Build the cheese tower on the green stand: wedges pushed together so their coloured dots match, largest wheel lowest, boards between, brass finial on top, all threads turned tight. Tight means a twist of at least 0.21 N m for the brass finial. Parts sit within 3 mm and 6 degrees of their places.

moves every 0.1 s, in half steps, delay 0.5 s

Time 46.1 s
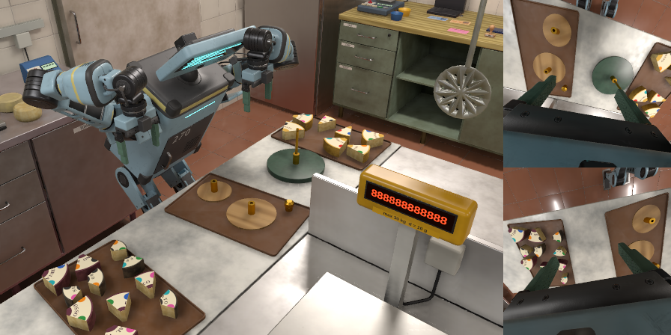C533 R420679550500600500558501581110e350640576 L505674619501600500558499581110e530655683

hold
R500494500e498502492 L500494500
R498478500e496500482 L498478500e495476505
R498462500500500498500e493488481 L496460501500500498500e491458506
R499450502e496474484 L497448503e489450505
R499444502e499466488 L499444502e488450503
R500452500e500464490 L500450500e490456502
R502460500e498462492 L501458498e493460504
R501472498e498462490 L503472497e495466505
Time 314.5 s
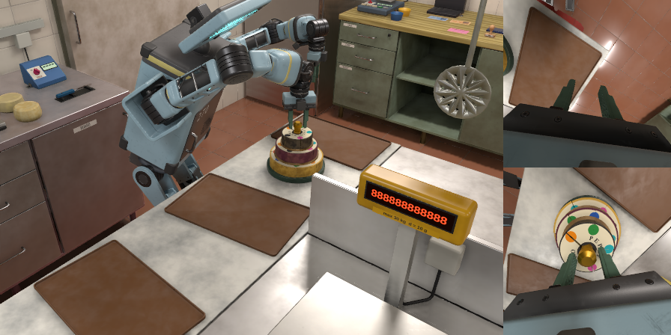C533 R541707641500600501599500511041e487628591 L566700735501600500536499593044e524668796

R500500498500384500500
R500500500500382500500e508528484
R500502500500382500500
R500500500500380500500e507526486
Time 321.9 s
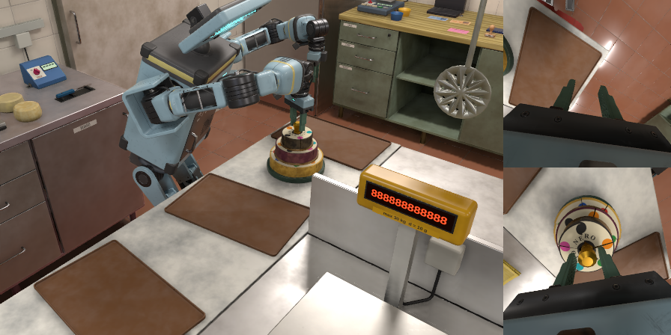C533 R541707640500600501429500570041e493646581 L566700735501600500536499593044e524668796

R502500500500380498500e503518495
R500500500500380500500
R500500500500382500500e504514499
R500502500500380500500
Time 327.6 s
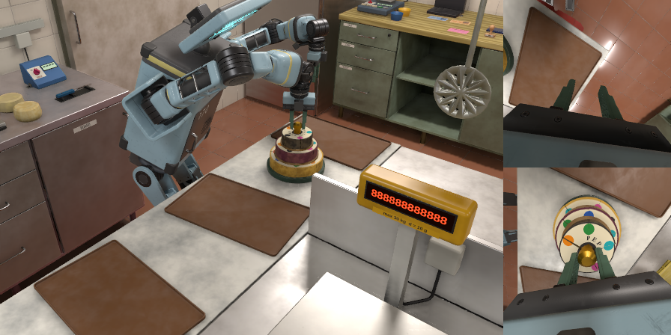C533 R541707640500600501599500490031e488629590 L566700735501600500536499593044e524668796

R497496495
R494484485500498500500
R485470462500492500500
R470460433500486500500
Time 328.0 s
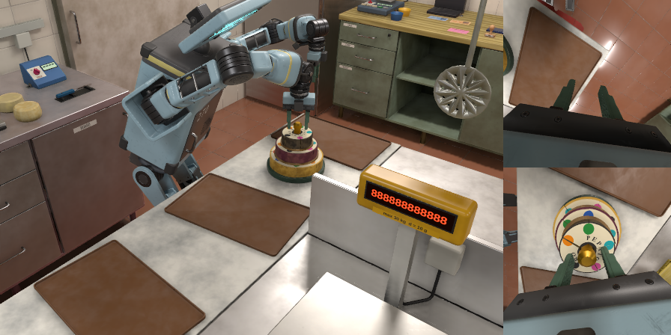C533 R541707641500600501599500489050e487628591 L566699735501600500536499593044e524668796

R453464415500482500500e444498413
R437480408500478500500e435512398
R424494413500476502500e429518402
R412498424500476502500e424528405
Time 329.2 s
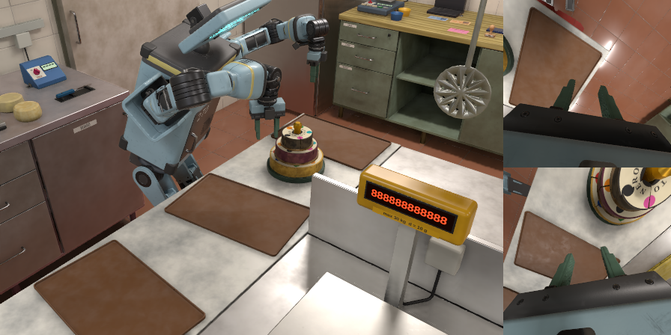C533 R509699608501600501598499521050e457634553 L566699735501600500536499593044e524668796

R511500512500500498540
R525502529501498496540
R547502550502496491540
R566502569503494487531e561486547
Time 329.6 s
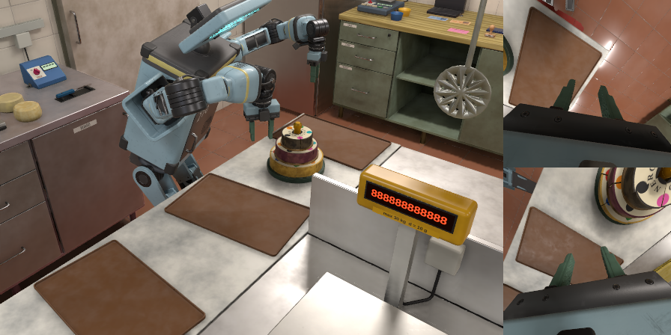C533 R507700607500600501598500522050e456636551 L566700735501600500536499593044e524668796

R580504584505494485500e570486561
R583504591504492483500
R578504586505492485500
R569502574505494485500
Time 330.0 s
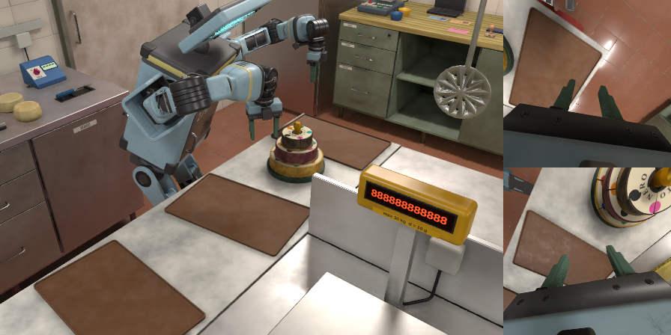C533 R513700613503600502597496523084e462635555 L566699735501600500536499593044e524668796

R549502550504496489500
R530500530502498493500
R513498513
hold
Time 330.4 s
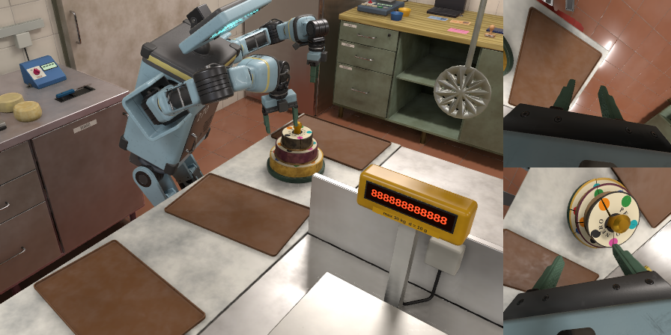C533 R530701632514599505595485528101e477634568 L566700735501600500536499593044e525668796

hold
hold
hold
hold
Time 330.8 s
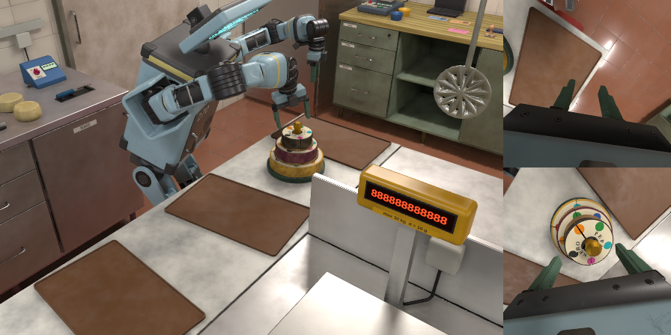C533 R537701639519598506593480530101e483635575 L566699735501600500536499593044e525668796

hold
R500512500e500498502
R500526498e503500503
R500536500e506510499
R500540500
R500534500
R502524500
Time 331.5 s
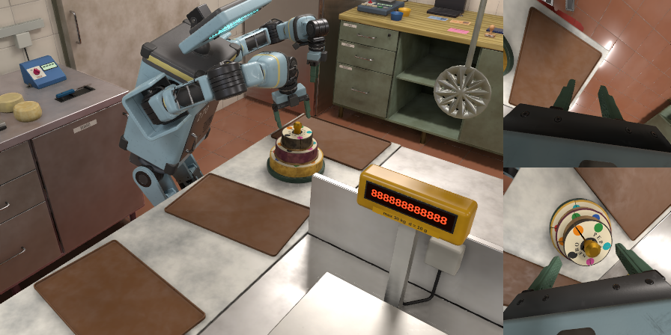C533 R537701639519598507593480530101e483634575 L566700735501600500536499593044e525668796

R504516501
R505508503
R505500503
R505498503
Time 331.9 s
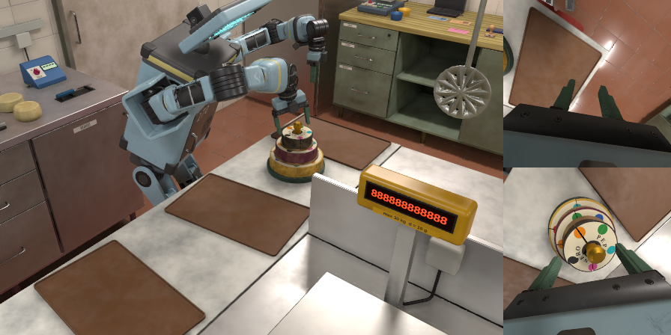C533 R537709639519598506593480530101e484637575 L566700735501600500536499593044e525668796

R505500503
R503500503
R498498500
R493496498
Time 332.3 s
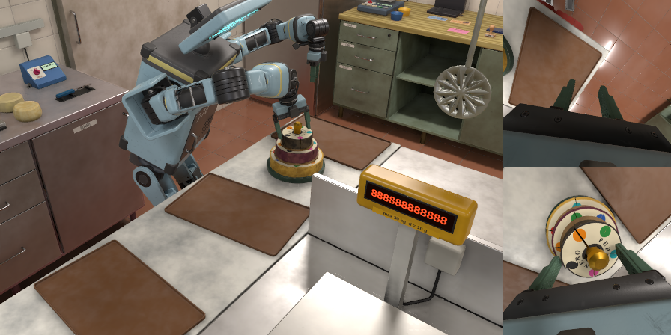C533 R538712639519598507593480530101e485638575 L566699735501600500536499593044e525668796

R493486496
R495474497
R498464499
R498462500
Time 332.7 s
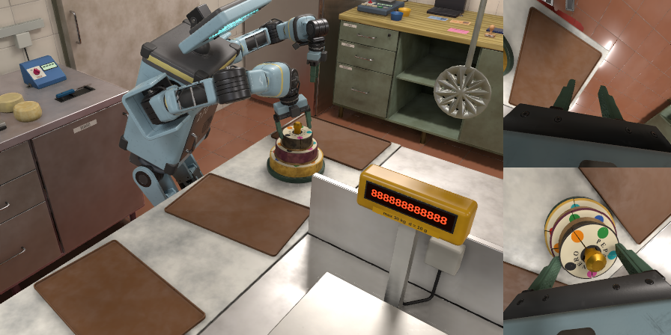C533 R539712640519598506593480530101e486638576 L566700735501600500536499593044e525668796

R498468500
R500478500
R500488500
hold
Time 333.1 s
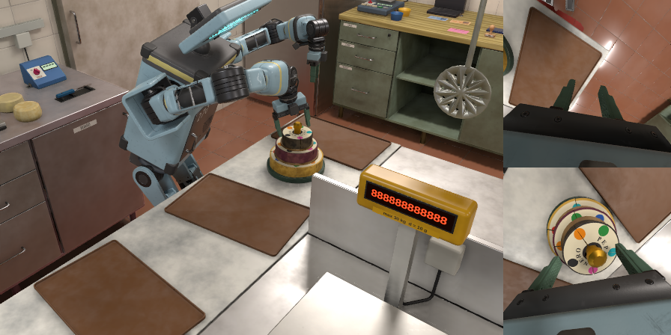C533 R538708639519598507593480530101e484636575 L566699735501600500536499593044e525668796

hold
hold
hold
hold
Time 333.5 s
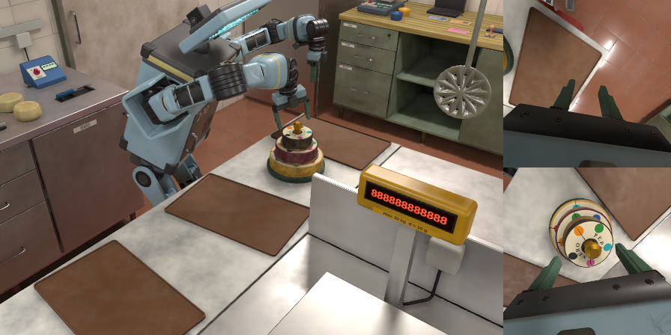C533 R537701639519598507593480530101e483635575 L566700735501600500536499593044e525668796

hold
R501510498500488500500e499502496
R503524495500474500500
R502536493500466500500
R501540496500466500500
R501534498500474500500
R502524500500486500500
R505514503
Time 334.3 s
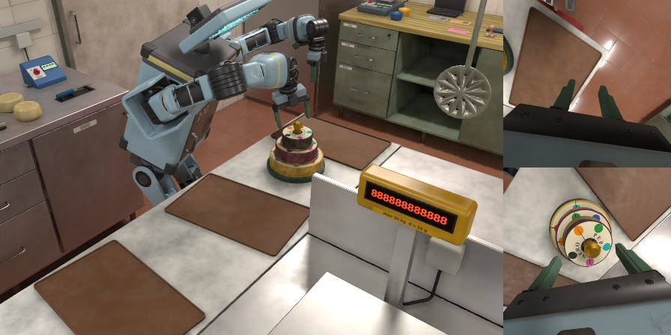C533 R538703639519598508591479535101e483636574 L566699735501600500536499593044e524668796

R505506505
R505502505
R505500505
R503500505
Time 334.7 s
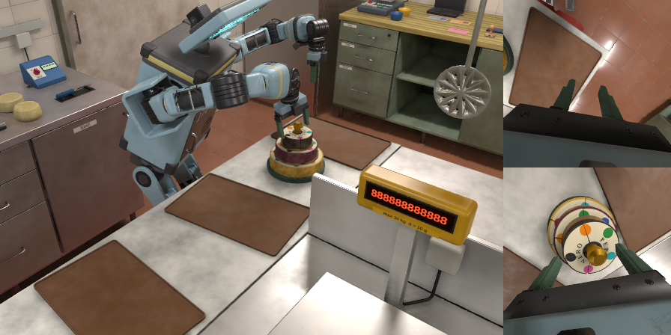C533 R538710638517598512582480554101e485642571 L566700735501600500536499593044e524668796

hold
R498498500
R495494497
R492484494
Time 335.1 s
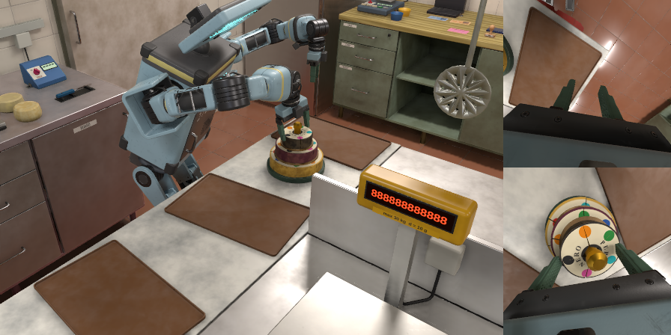C533 R539712639517598512581480555101e486643572 L566700735501600500536499593044e524668796

R494476493
R497466495
R498462499e487480497
R500466500e490480502
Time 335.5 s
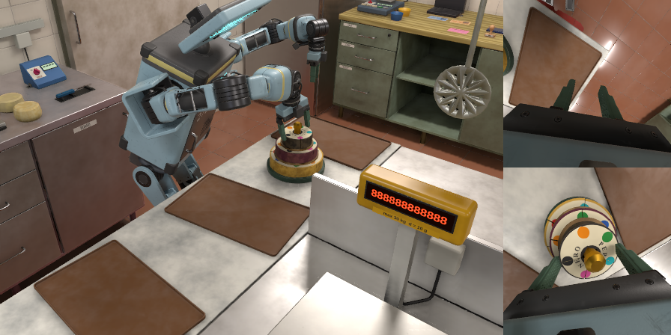C533 R539711640517598512581480555101e486642572 L566700735501600500536499593044e524668796

R500476500
R500488500
hold
hold
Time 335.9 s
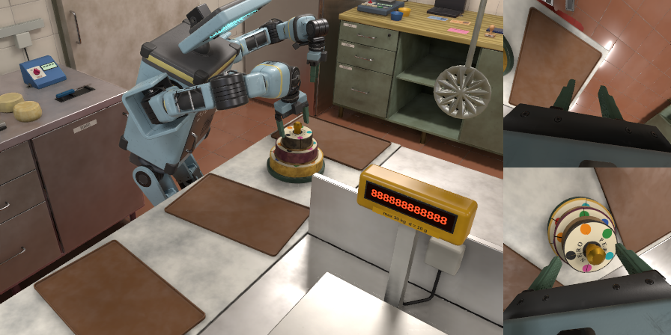C533 R538705638517598512581479555101e483639571 L566700735501600500536499593044e524668796

hold
hold
hold
hold
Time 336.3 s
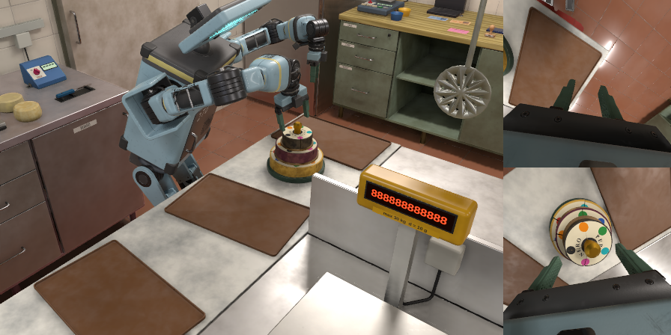C533 R538701638517598512581479555101e482638572 L566700735501600500536499593044e524668796

R495490497
R489482490
R476478475497500505500
R459478456496500507500
R437484435494500510500e448488455
R421492420491500513500
R418498417491500514500
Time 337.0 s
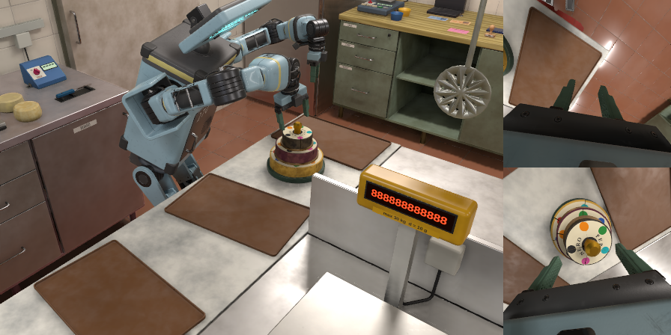C533 R537699637517598512581479555101e481637571 L566700735501600500536499593044e524668796

R423500420491500514500
R434500431493500512500
R446500447494500510500e452502470
R465502465496500507500
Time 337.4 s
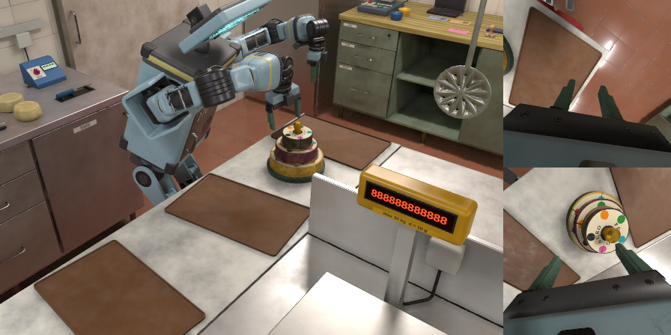C533 R524696625510599507582488555101e471635561 L566700735501600500536499593044e524668796

R481500480497500503500
hold
R500500498
hold
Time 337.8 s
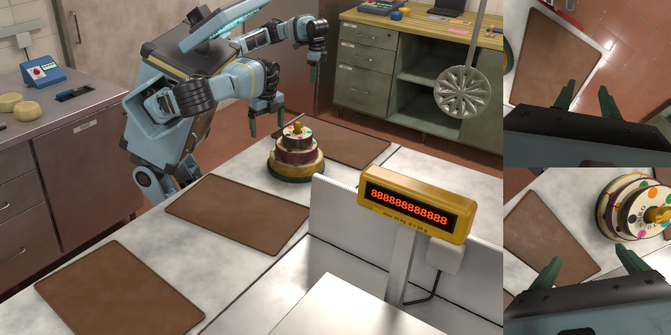C533 R509696610502600502583497556101e458637552 L566699735501600500536499593044e524668796

R500500500
hold
hold
hold
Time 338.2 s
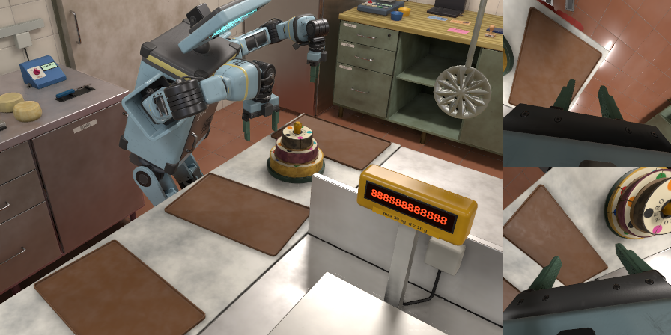C533 R507696607501600501583499556101e456637550 L566700735501600500536499593044e524668796

hold
hold
hold
hold
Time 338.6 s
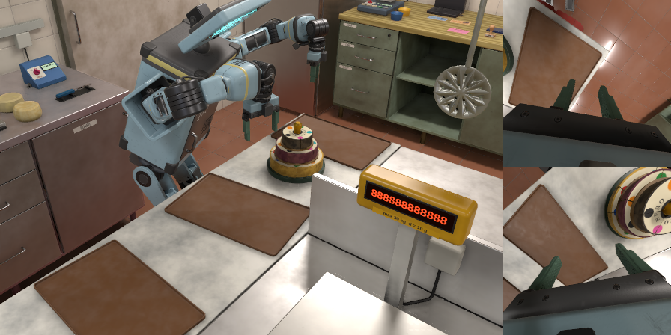C533 R507696607501600501583499556101e456637550 L566700735501600500536499593044e524668796

hold
hold
hold
hold
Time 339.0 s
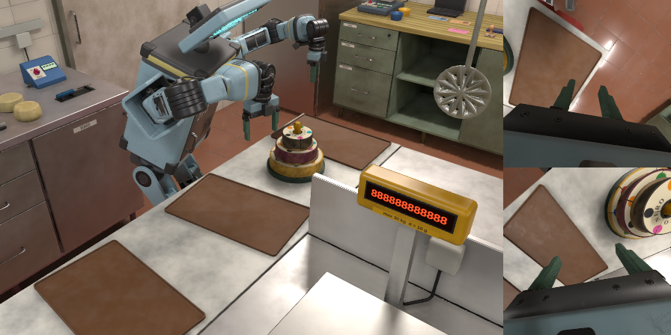C533 R507696607501600501583499556101e456637550 L566700735501600500536499593044e524668796

done
